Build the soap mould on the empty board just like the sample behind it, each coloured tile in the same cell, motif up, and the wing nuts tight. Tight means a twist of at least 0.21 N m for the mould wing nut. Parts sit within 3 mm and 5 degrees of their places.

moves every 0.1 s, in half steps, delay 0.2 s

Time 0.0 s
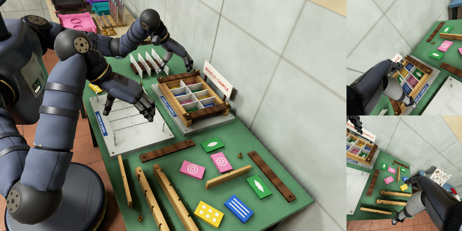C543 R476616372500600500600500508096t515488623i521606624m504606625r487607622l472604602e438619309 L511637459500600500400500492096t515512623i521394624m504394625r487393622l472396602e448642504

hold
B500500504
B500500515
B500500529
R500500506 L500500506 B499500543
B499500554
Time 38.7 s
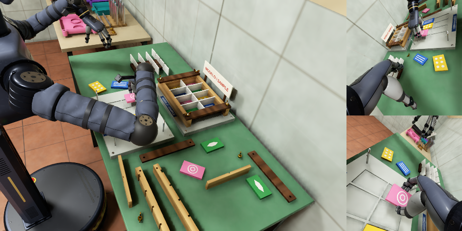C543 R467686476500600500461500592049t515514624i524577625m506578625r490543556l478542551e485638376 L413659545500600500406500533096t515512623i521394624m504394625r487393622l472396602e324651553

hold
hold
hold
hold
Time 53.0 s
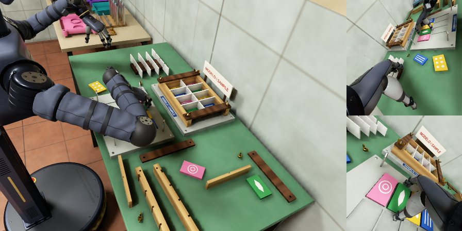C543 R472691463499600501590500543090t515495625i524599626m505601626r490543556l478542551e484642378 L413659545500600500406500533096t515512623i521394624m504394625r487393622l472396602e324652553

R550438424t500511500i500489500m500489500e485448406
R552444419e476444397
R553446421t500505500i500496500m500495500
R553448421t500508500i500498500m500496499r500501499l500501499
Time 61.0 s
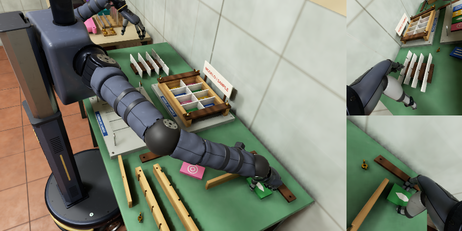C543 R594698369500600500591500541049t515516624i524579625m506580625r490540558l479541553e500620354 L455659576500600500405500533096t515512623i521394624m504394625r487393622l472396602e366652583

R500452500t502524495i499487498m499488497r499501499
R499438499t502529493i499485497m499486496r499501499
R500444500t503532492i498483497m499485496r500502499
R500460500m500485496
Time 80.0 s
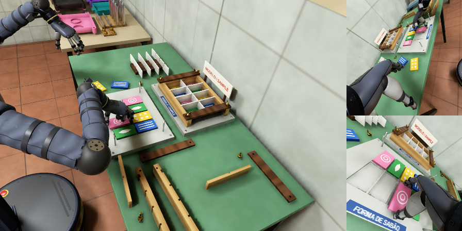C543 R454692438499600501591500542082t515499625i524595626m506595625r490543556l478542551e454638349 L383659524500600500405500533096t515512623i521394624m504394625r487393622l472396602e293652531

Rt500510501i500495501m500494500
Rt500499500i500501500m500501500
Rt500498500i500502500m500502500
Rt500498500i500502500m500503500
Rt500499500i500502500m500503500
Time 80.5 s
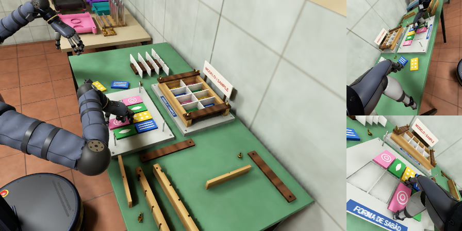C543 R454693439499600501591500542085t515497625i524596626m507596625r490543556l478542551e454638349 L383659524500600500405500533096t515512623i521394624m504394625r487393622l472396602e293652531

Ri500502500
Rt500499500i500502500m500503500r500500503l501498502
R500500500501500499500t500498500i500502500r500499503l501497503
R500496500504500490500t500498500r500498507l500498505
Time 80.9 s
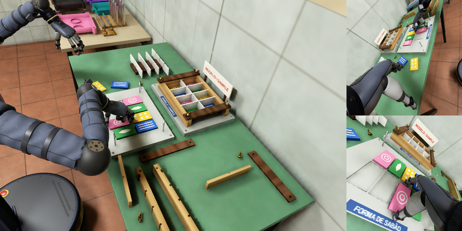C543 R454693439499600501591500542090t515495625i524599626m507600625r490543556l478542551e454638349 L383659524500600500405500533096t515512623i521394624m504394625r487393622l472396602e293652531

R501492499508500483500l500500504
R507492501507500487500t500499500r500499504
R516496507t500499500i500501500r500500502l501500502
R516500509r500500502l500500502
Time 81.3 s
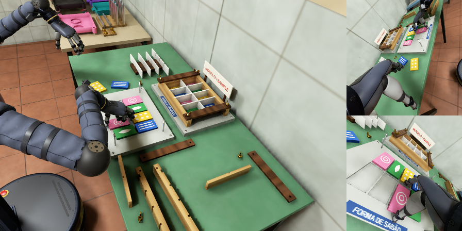C543 R454692439506600505590493542094t515492624i524602626m507602625r490541562l478539556e454639348 L383659524500600500405500533096t515512623i521394624m504394625r487393622l472396602e293652531

R510500507
R501500501l500500501
R497500497
R496500496r500500501
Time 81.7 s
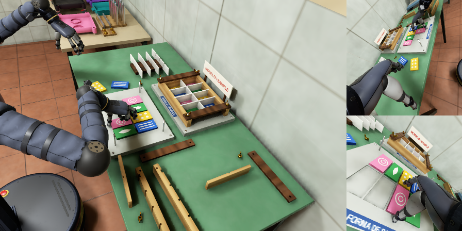C543 R457691440508600505590491542095t515492624i524601626m507602625r490540565l478539558e454639349 L383659524500600500405500533096t515512623i521394624m504394625r487393622l472396602e293652531

Rl501500501
hold
hold
hold
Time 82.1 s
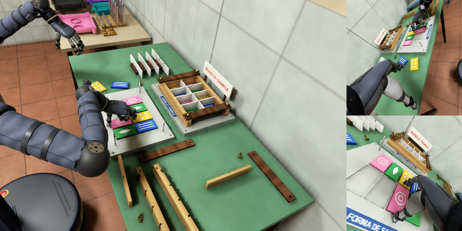C543 R457691440508600506590490542095t515492624i524601626m507602625r490540566l478539559e454639349 L383659524500600500405500533096t515512623i521394624m504394625r487393622l472396602e293652531

Le490484504
Le476458511
Le468442514
Le469440512
Le475444509
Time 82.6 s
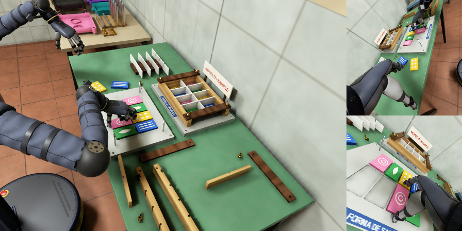C543 R457691440508600506590490542095t515492624i524601626m507602625r490540566l479539560e454639349 L383659524500600500406500533096t515512623i521394624m504394625r487393622l472396602e291647532

Le480450506
Le485456505
Le486460503
Le487464502
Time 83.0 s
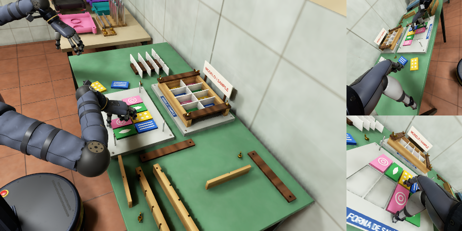C543 R457691440508600506590490542095t515492624i524601626m507602625r490540566l479539560e454639349 L383659524500600500405500533096t515512623i521394624m504394625r487393622l472396602e286635535

Le493466502
R500500500 Le496468502
Le492472500
Le492474500
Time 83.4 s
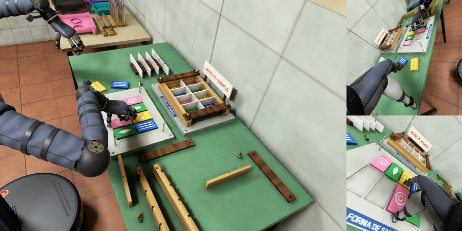C543 R457691440508600506590490542095t515492624i524601626m507602625r490540566l479539560e454639349 L383659524500600500406500533096t515512623i521394624m504394625r487393622l472396602e283627535

Le494478500
Re500500500 Le497476500
Re500500500 Le497476500
Re500502500 Le497478500
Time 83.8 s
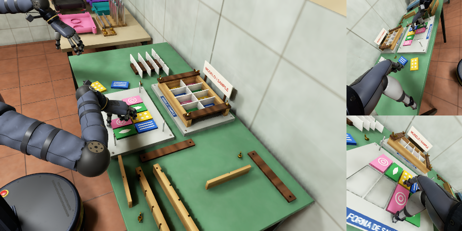C543 R457691440508600506590490542095t515492624i524601626m507602625r490540566l479539560e454639349 L383659524500600500405500533096t515512623i521394624m504394625r487393622l472396602e282621535

Re501494501 Le499478499
Re501494501 Le499478499
Le497476497
hold
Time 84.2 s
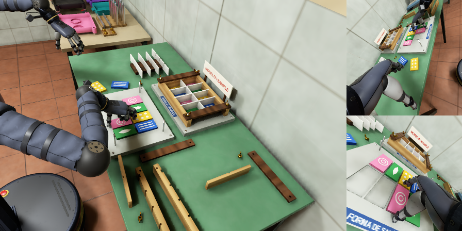C543 R457691440508600506590490542095t515492624i524601626m507602625r490540566l479539560e454639349 L383659524500600500405500533096t515512623i521394624m504394625r487393622l472396602e282616535

Le500478497
hold
hold
hold
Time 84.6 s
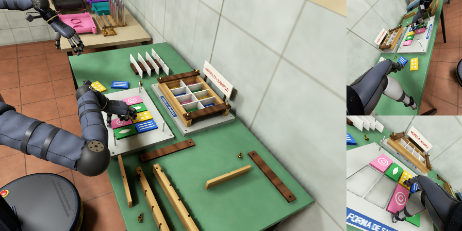C543 R457691440508600506590490542095t515492624i524601626m507602625r490540566l479539560e454639349 L383659524500600500405500533096t515512623i521394624m504394625r487393622l472396602e281611535

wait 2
Lr500503501
Li501500500m501500500r500525500l501510505
Li502500500m502500500r501555484l504540505
Li502500500r502558458l507562483
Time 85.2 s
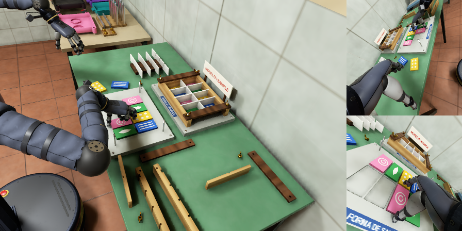C543 R457691440508600506590490542095t515492624i524601626m507602625r490540566l479539560e454639349 L383659524500600500405500533096t515512623i521394624m504394625r487394622l472396602e281611535

Lr502536448l506550456
Lr501511463l503522457
Lr501501485l500501475
Lr500500496l500500494
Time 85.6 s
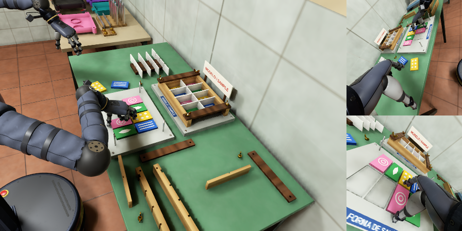C543 R457691440508600506590490542095t515492624i524601626m507602625r490540566l479539560e454639349 L383659524500600500405500533096t515512623i523394624m506394625r489459582l478459586e281611535

R500494500 L501502499500498500500t500495501i500508501m500505500r500500499l500500497
R500474497500498500500 L511510494500490500500t500488501i500515501m500512500r500500499
R505452489500494500500 L522520488500482500500t500488501i501514500m500512500
R516436471500486500500 L531528482500474500500t500487500i501505500m500512500
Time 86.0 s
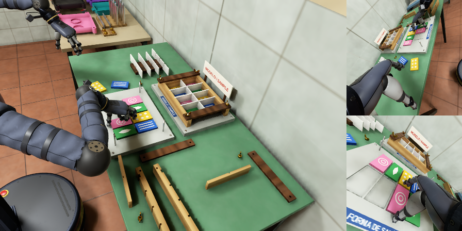C543 R457691440508600506590490542095t515492624i524601626m507602625r490540566l479539560e454639349 L383659524500600500405500532096t515511623i523397625m506395625r490460567l478462562e281611535

R526426453499478501500e485444423 L539534479500466500500t500495500i500504500m500505500e537484510
R531424441499472501500e475440407 L540536478500462500500t500495500m500505500e546484513
R532430437499470501500 L540536478501462499500t500495500i500504500m500502500l501500499e550486511
R534444435497468503500 L542538479501464499500t500486500i500507500m500506499r500500498l501500497
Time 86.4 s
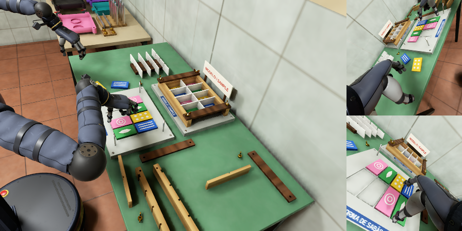C543 R460678434507600506585491551095t515492624i524601626m507602625r490540566l479539560e453630338 L389665520500600500401500513071t515496624i524410625m506410625r490460566l478461560e287609537

R535458434497466503500 L543536480500464500500t499500500i501500500m500501500r500499500l500500499
R538476431497466503500 L542538479500462500500t500504500i500498500r500500501
R539488430497466503500 L542538479500462500500l500500501
R538492431499466501500 L542536479500462500500
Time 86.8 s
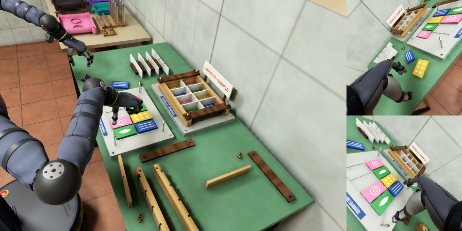C543 R467665419504600505570493571095t515492624i524601626m507602625r490540566l479539560e443621318 L399673516500600500401500485057t515487625i524416625m506414625r490460565l479461558e301607539

R538494431497466500500 L542536479501462499500
R536494430497464500500 L542538479501462499500
R535492431496464502500 L539538479500464500500e582516489
R535492431496466502500 L533532482500470500500
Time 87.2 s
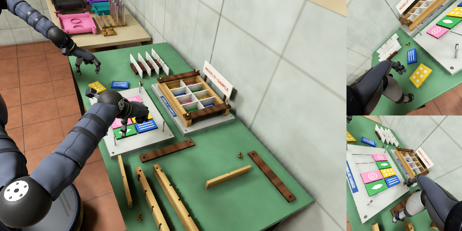C543 R475663404502600504550495586095t515492624i524601626m507602625r490540566l479539560e433619307 L408682511500600500410500457066t515494624i524413625m506413625r490460566l479461559e318610539

R536492433497464500500 L528526485500476500500
R535492431497464500500 L520518491500482500500
R532492434497466500500 L510512496500488500500
R528492444497470500500 L506506497
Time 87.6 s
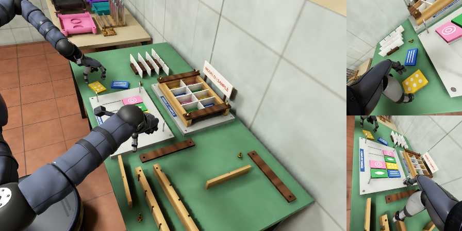C543 R484661388500600503525497597095t515492624i524601626m507602625r490540566l479539560e429618303 L416689507500600500422500437066t515494624i524413625m506413625r490460566l479461559e334614537

R523494456497476500500
R516496468497484500500
R509498481499490499500
R505498491
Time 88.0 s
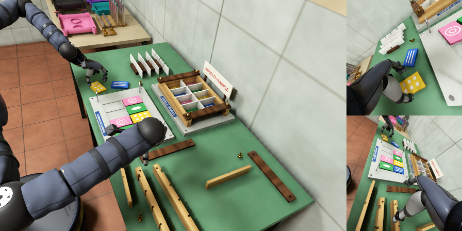C543 R490659375500600501503499600095t515492624i524601626m507602625r490540566l479539560e430618304 L417691506500600500426500433066t515494624i524413625m506413625r490460566l479461559e338615536

R501500499
hold
hold
hold
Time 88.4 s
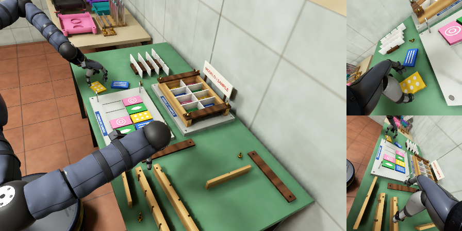C543 R491659373500600501499499600095t515492624i524601626m507602625r490540566l479539560e430618304 L417691506500600500425500433066t515494624i524413625m506413625r490460566l479461559e338615536

L496514499
L493528499500498497500
L494530500
L497524500
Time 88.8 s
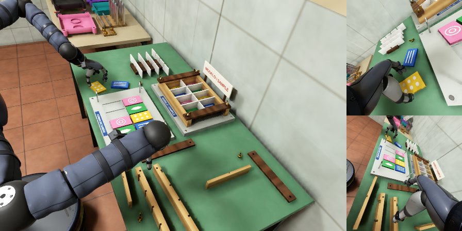C543 R491659373500600501499499600095t515492624i524601626m507602625r490540566l479539560e430618304 L417691506500600500425500433066t515494624i524413625m506413625r490460566l479461559e338616536

L500516500
L500508500
L500504500
hold
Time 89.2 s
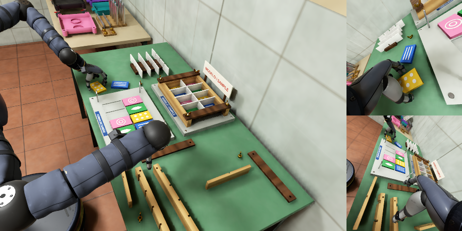C543 R491659373500600501499499600095t515492624i524601626m507602625r490540566l479539560e430618304 L416697506501600500426500433066t515494624i524413625m506413625r490460566l479461559e338619536

hold
Lt500496500i500504500m500504500
Lt500488500i500512500m500512500
Lt500490500i500504500m500504500r500500499
Lt500499500i500502500m500502500r500499500
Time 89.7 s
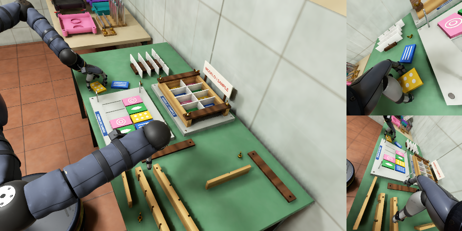C543 R491659373500600501499499600095t515492624i524601626m507602625r490540566l479539560e430618304 L417698506501600500426501433064t515493624i524414625m506413625r490460566l479461559e338620536

Lt500493499i500505499m500505499r500500499
Lt501478496i499514498m500513497r500500497l501499498
Lt503463490i498520497m500519495
Lt503461488i498520496m500519494r500500497l501500497
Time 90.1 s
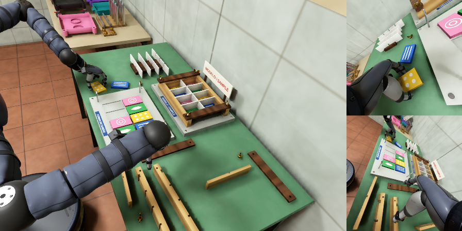C543 R491659373500600501499499600095t515492624i524601626m507602625r490540566l479539560e430618304 L417698506501600500426501433052t515486624i524420625m506420625r490460566l479461559e338620536

Lt504460488i498522496m500520494r500500497l500500498
Lt504462488i498521495l500500498
Lt503465490i498519496m499518495r500500497l500500498
Lt503471493i498516497m499515496l501499498
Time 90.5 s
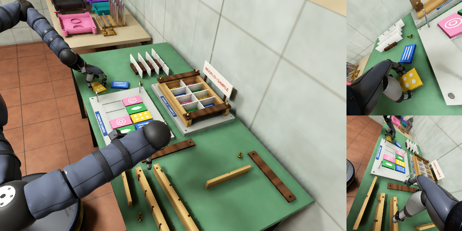C543 R491659373500600501499499600095t515492624i524601626m507602625r490540566l479539560e430618304 L417698506501600500426501433048t515484624i524422625m506422625r490460562l479461556e338620536

Lt502476495i499513498m499512497r500499497l501499498
Lt502482497i499510499m500509498l500499498
L500492500t501485498i499509499m500508499r500499498l500500498e503488500
L500484500t501486498i499508499l500499498
L501470496500504500500t501482497i499510499m500509498r499499499l500499499
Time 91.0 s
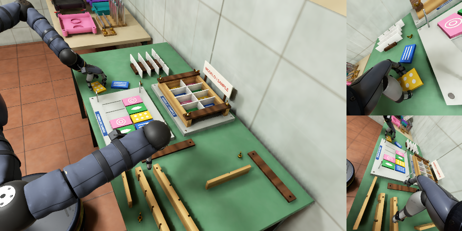C543 R491659373500600501499499600095t515492624i524601626m507602625r490540566l479539560e430618304 L417698506501600500426501433049t515485624i524422625m506422625r490459558l479459553e338620536

L503460494500508500500t502475495i499513498m500512497
L507458490500516500500t502471493i499515497m500514496r500499499
L512458484500524500500t502470493i499516497m500515496r500499499
L515454478500530500500
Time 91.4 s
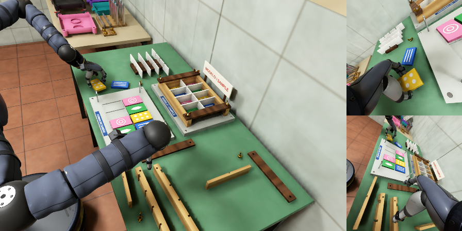C543 R491659373500600501499499600095t515492624i524601626m507602625r490540566l479539560e430618304 L417692505501600500424501435049t515486624i524422625m506422625r490458557l478459551e337616536

L518452475500534500500i499515497m499514496e497466497
L519450474500536500500t502473494i498514498m499513497
L519450471500538500500t502475495i498513498m499512497
L519450474500538500500t502476495i499512498
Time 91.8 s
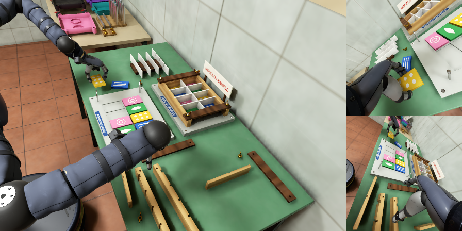C543 R491659373500600501499499600095t515492624i524601626m507602625r490540566l479539560e430618304 L420682501501600500412501453048t515485624i524422625m506422625r490457556l478458551e336609536

L518452475500536500500t501477496m500511497
L519450474500536500500t501478496
L519452474500538500500i499512498e504470493
L518460473497538500500
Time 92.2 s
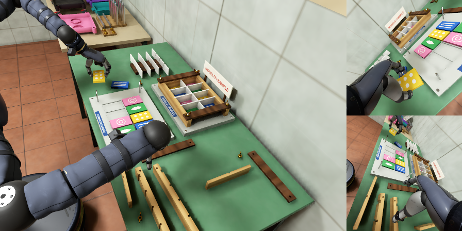C543 R491659373500600501499499600095t515492624i524601626m507602625r490540566l479539560e430618304 L424671495500600500402501480048t515486624i524422625m506422625r490457556l478458551e335603535

L518468473499536499500t501476495
L519482474500536500500
L519494474500538500500t502474495i499513498m500512497
L519502474500538500500
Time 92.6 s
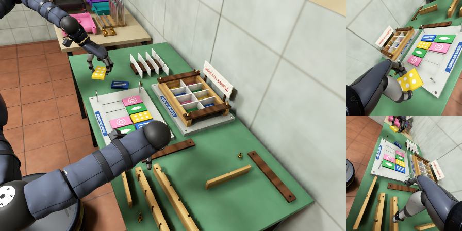C543 R491659373500600501499499600095t515492624i524601626m507602625r490540566l479539560e430618304 L428662489501600500400501509048t515486624i524422625m506422625r490457556l478458551e337599534

L519502474500538500500
L518504475500536500500
L516506474499536499500
L518508473499538499500
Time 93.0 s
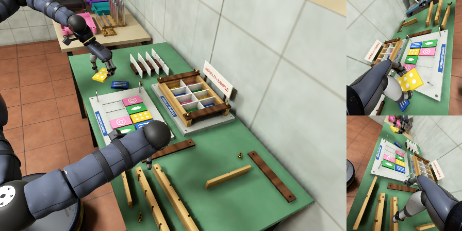C543 R491659373500600501499499600095t515492624i524601626m507602625r490540566l479539560e430618304 L433662483500600500407500537048t515486624i524422625m507422625r490457556l478458551e342602532

L519508474500538500500
L519510474500536500500e534524485
L519514474500536500500e538522481
L518518473500538500500
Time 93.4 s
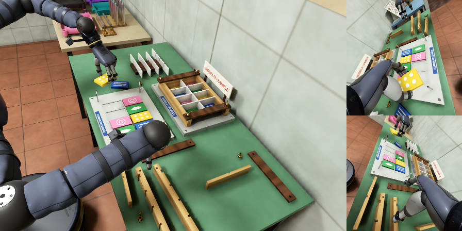C543 R491659373501600501499499600095t515492624i524601626m507602625r490540566l479539560e430618304 L437663477500600499421500562048t515486624i524422625m507422625r490457556l478458551e349608530

L516528474501536499500
L515558478501532499500
L514586483500528500500
L510584487499520499500e526554478
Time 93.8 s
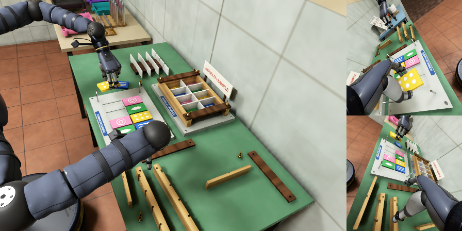C543 R491659373500600501499499600095t515492624i524601626m507602625r490540566l479539560e430618304 L441668471500600500442500581048t515486624i524422625m507422625r490457556l478458551e358615525

L507568490499512499500e515536484
L503546494500506500500t502475495m499512497
L500528497
L500512500501502499500
